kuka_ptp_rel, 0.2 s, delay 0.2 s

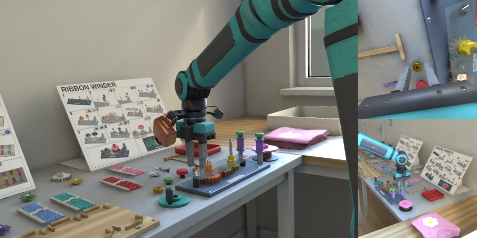R joints 18 7 108 0 65 -110, 662 -200 28, 0 0 -100, -100 -2 0, 35. Camera -60 538 311, 72 -68 -15, -69 -72 -6

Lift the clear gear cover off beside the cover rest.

PTP_REL {A1 0.84, A2 -3.88, A3 3.10, A4 0.03, A5 0.76, A6 -2.25}
GRIP(70.2)
